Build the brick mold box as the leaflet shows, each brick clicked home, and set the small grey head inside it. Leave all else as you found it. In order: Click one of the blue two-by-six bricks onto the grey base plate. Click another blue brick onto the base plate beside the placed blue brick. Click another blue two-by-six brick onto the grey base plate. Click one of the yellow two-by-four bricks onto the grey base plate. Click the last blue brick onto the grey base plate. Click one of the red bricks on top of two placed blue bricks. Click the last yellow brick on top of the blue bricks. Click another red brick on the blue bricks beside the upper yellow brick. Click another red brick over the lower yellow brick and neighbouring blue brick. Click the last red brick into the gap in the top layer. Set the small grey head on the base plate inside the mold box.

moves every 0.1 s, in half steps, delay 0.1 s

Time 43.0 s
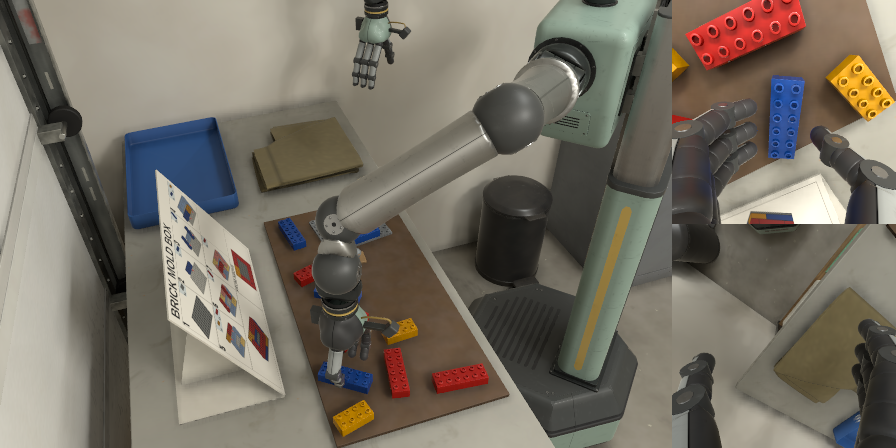C539 R518677621500600500447500415126t500425645i523574647m500574647r477574647e591590643 L492721419500600500466500406049t500534645i523467647m500467647r477467647e556611439

hold
hold
L500512500t500496500i500504500m500504500r500504500
L497526501t500495500i500505500m500505500r500505500
L500528500t500495500i500505500m500505500r500505500
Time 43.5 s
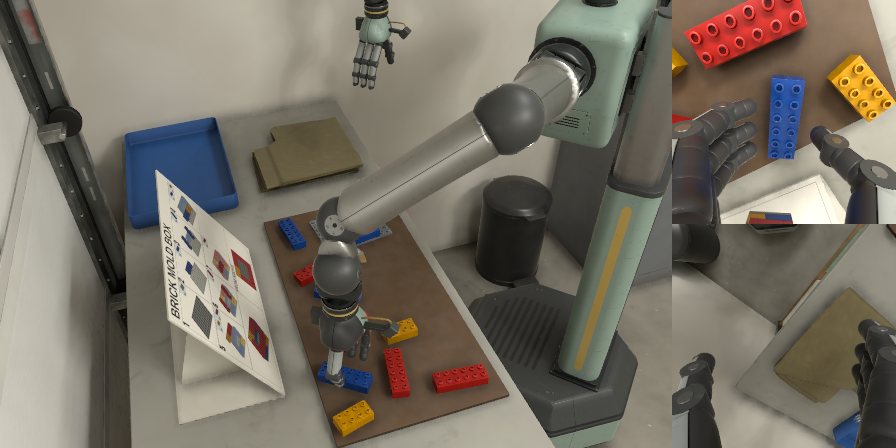C539 R518677621500600500447500415126t500425645i523574647m500574647r477574647e591590643 L491723419500600500466500406047t500533645i523469647m500469647r477469647e555613438

L502522501t500495500i500505500m500505500r500505500
Lt500495500i500505500m500505500r500505500
L504500501t500495500i500505500m500505500r500505500
Lt500495500i500505500m500505500r500505500
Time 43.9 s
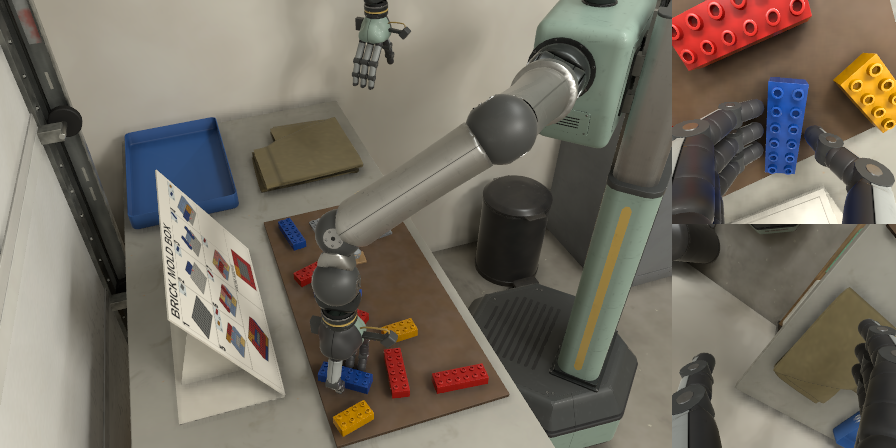C539 R518677621500600500447500415126t500425645i523574647m500574647r477574647e591590643 L491727419500600500466500406034t500527645i523475647m500475647r477475647e554615438

L502498501t500495500i500505500m500505500r500505500
Lt500495500i500505500m500505500r500505500
Lt500499500i500501500m500501500r500501500
Lt500486495i500507498m500507498r500507498
